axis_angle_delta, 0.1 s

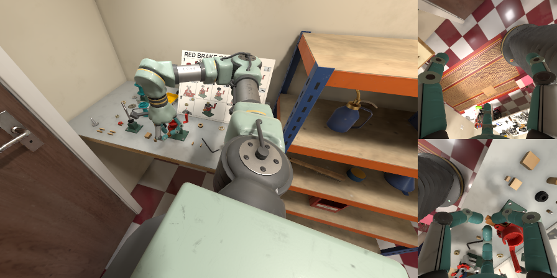R 365 -433 69, 0 0 -100, 10 -100 0, 18, tips 0 -17 132, 14 8 133, -15 9 133. L 326 355 243, 0 0 -100, 0 -100 0, 142, tips 0 82 147, 71 -41 147, -71 -41 147. Base. Head -68 46. Camera 53 -90 502, 26 -64 -73, -93 -37 0

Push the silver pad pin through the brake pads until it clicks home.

right position: 0.0 -0.5 -0.7; rotation: 0.60 -0.08 -0.79 0.1; thumb: 0.0 0.1 0.0; index: -0.1 0.0 0.0; middle: 0.0 0.0 0.0
left position: 0.0 0.0 0.0; rotation: 0.32 0.92 0.23 0.1
head: 0.1 0.0
